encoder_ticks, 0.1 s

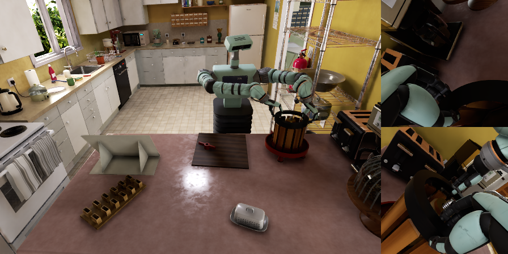R joints 99 15 -71 63 106 -51 17, 509 209 244, 6 22 -97, 42 88 22, 15, tips 13 26 104, 20 55 105, 5 52 105. L joints 88 58 -66 65 114 -128 131, 580 358 245, -13 -17 -98, -41 -89 21, 15, tips 13 -25 104, 20 -53 105, 5 -53 104. Torso joints 318. Base. Camera 1739 -191 879, -86 -8 -50, -7 100 -5
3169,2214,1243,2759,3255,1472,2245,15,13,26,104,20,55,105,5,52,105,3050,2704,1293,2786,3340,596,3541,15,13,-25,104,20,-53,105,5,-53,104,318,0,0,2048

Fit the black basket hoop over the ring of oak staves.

3166,2215,1245,2762,3257,1472,2245,0,14,33,102,19,48,104,5,49,103,3048,2703,1294,2782,3342,597,3537,0,14,-41,99,18,-44,102,5,-46,101,319,0,0,2048
